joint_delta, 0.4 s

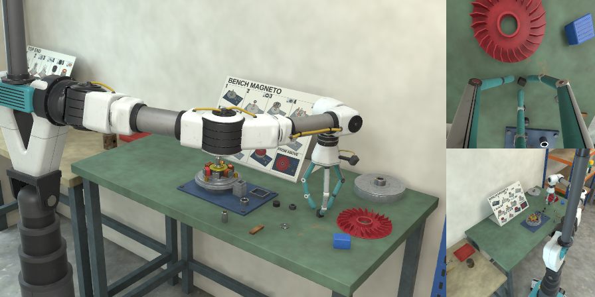R joints 79 86 -78 57 -90 87 3, 427 -731 30, 0 0 -100, -85 52 0, 34, tips 0 -24 200, 19 12 200, -20 12 200. Torso joints 314. Base. Camera -922 -1222 791, 79 49 -38, 53 -85 1

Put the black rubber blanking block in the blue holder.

R491500496500507488495485t500508500i492495500m508495500 B500500500
